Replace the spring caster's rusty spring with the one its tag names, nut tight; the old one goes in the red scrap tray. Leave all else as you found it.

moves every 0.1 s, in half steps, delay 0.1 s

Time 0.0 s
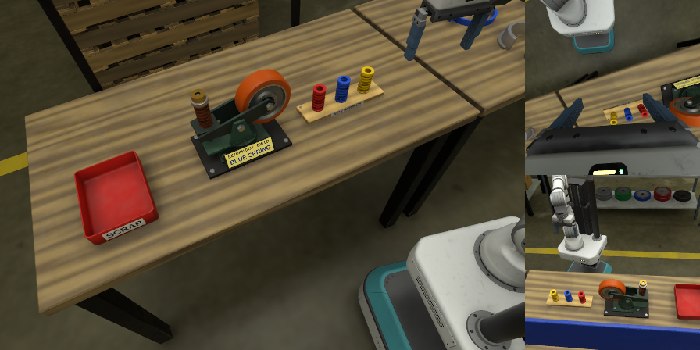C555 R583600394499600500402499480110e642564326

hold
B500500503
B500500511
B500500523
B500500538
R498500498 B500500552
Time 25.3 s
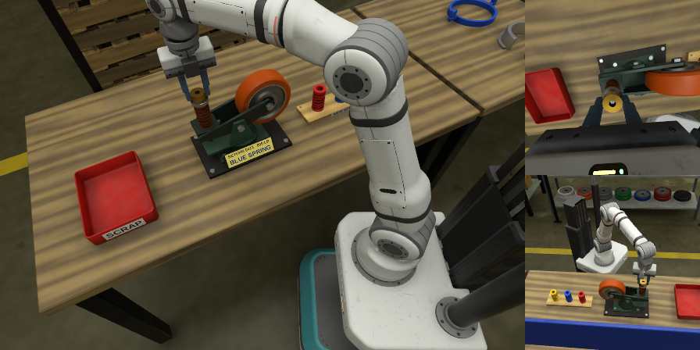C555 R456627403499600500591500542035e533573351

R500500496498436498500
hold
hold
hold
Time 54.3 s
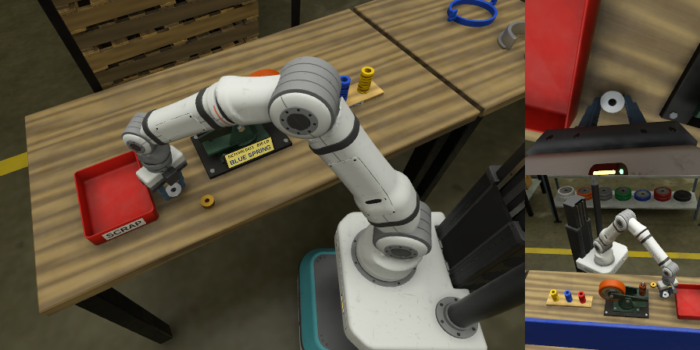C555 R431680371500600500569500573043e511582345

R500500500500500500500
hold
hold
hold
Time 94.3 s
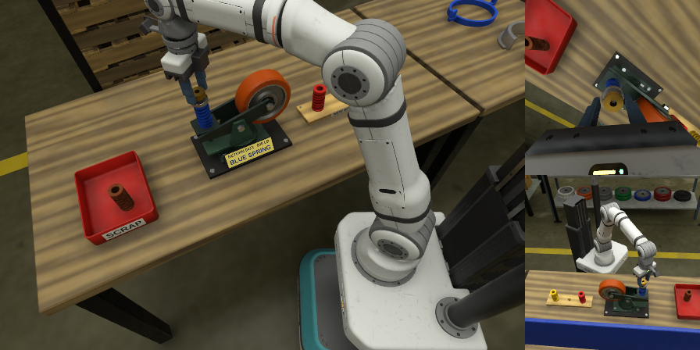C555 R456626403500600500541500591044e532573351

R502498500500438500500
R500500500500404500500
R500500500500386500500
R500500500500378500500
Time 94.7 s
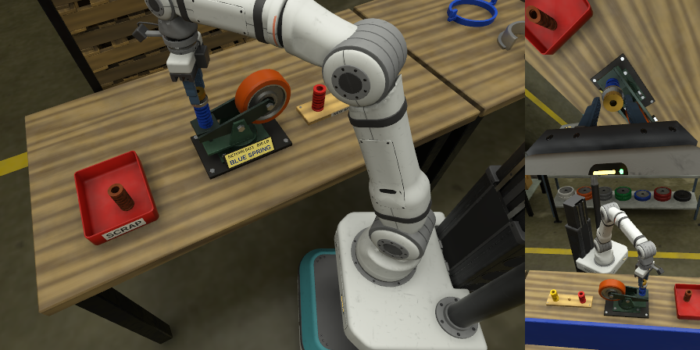C555 R456626403500600500503500600044e533573351

R500500500500374500500
R500500500498374500500
R500498500498376498500
R500498500500376498500
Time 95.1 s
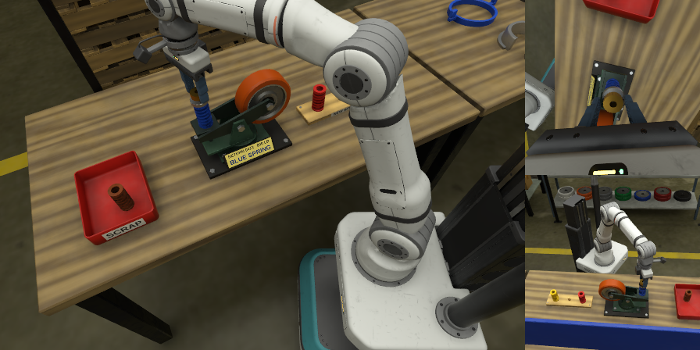C555 R456626403500600500425500566044e533573351

R500500500500374500500
R500500500500374500500
R500500502498376500500
R500500500500376498500
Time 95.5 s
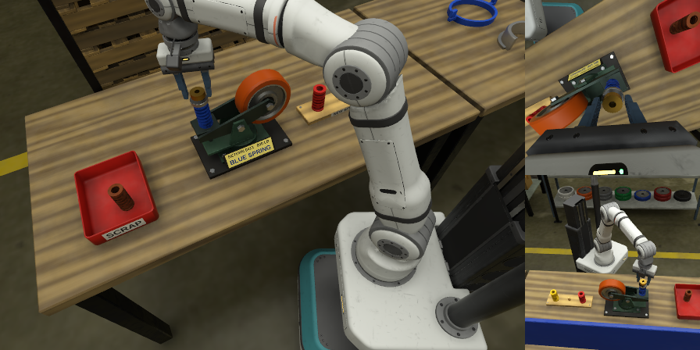C555 R456626403500600500402500482044e533573351

R502500500500374498500
R500500498500374500500
R500500500498376500500
R500500500500376498500
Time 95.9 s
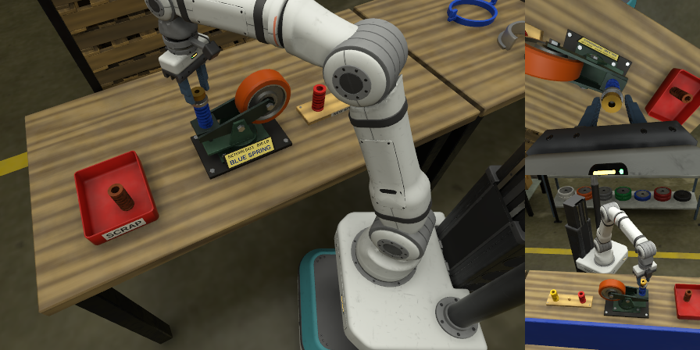C555 R456626403500600500453500412044e533573351

R500498500500374498500
R500498500500374500500
R500500502498376500500
R500500500500376500500
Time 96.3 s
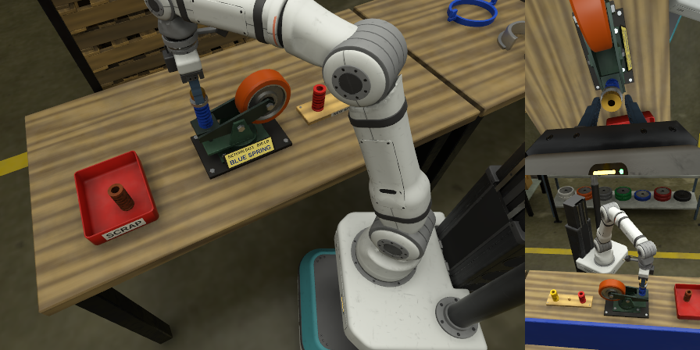C555 R456626403500600500539500408044e533573351

R500500500500374500500
R502500498500378500500
R500500500500388498500
R500500500500416498482
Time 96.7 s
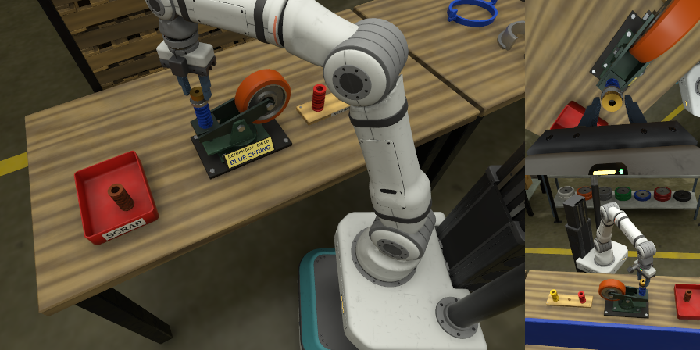C555 R456626403500600500596500472044e533573351

R500500500500458500500
hold
R500498500
hold
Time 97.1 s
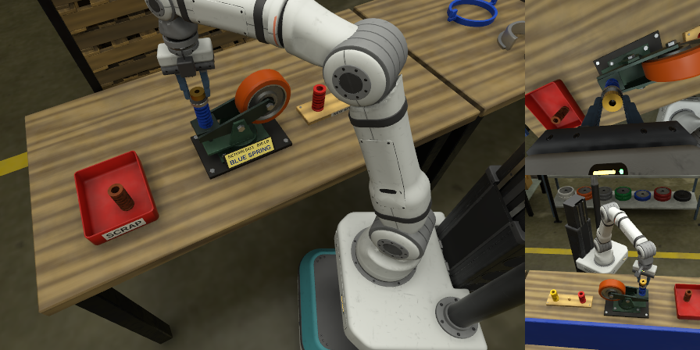C555 R456626403500600500599500510035e533573351

hold
R500498500500522500500
R500498500500562500500
R500498500500596500500
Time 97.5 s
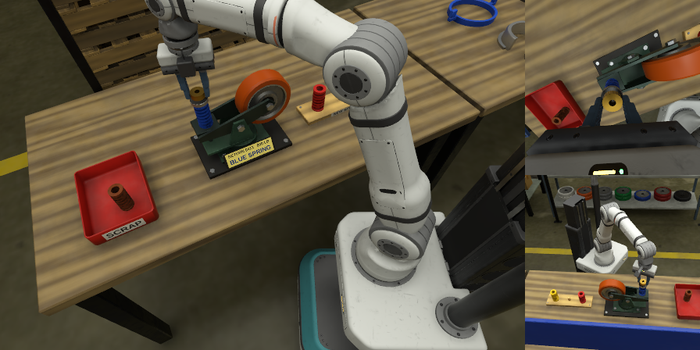C555 R456626403500600500600500505035e533573351

R500498500500616500500
R502498500500622500500
R502498500502624500500
R502498500502626500500
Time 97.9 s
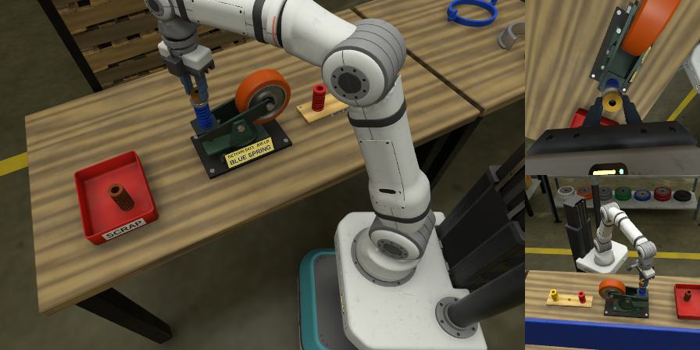C555 R456626403500600500575500434035e532573351

R502498498502626502500
R502498498502626502500
R504498498502624500500
R504498496500624500500
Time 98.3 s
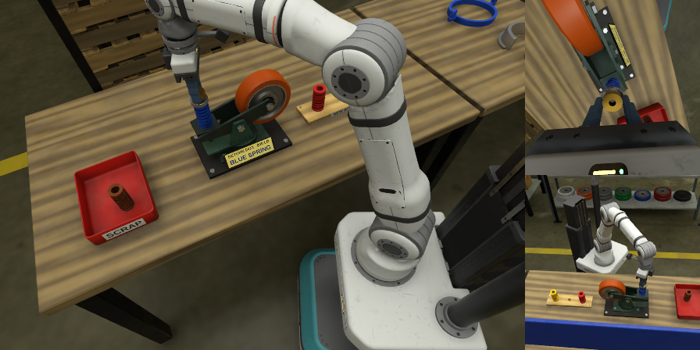C555 R455626403500600500495500400035e533573351

R504498496500626500500
R502498496500626500500
R502498496500624500500
R502498494500624500500
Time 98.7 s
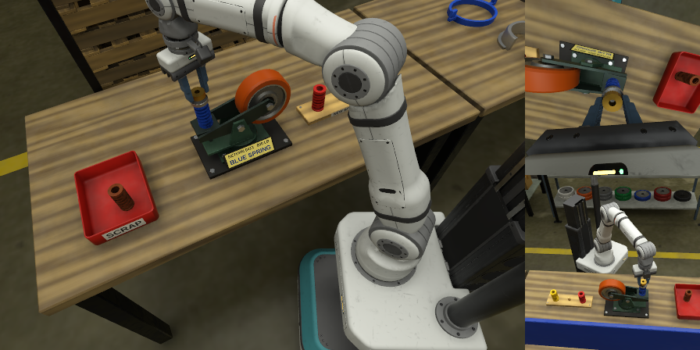C555 R456627404500600500419500442035e533573351

R502498494500626500500
R500498494500626500500
R500498494500624500500
R500498494500624500500
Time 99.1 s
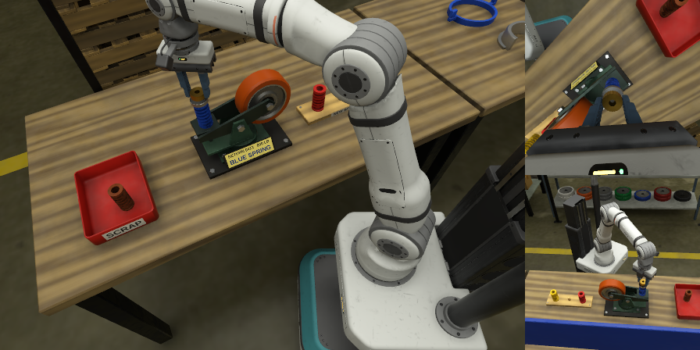C555 R456627404500600500404500527035e533573351

R498498494500626502500
R498498494500626502500
R498498496502624502500
R498498496502620502500
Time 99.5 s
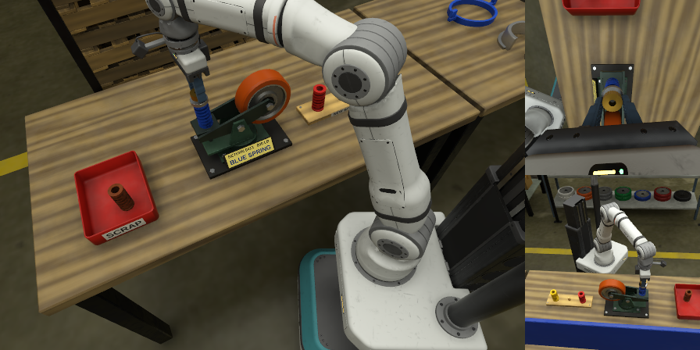C555 R456627403500600500461500592035e533573351

R498498496502612502500
R498498498502584502500
R498498498502542500500
hold
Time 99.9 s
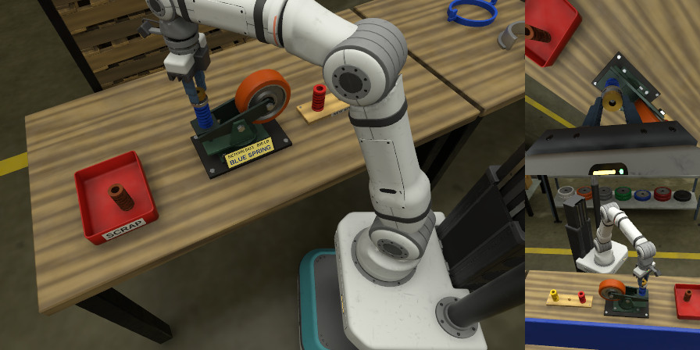C555 R456627403500600500539500592035e533573351

R498498498500502500500
hold
hold
R498498498500498500510
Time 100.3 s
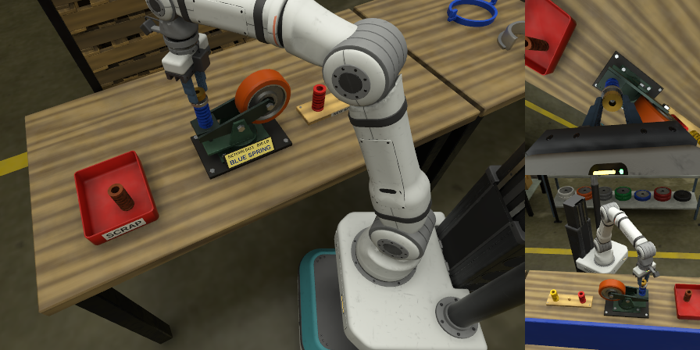C555 R456627403500600500542500591035e533573351

R498498498500498500509
hold
hold
R500500500500478500500
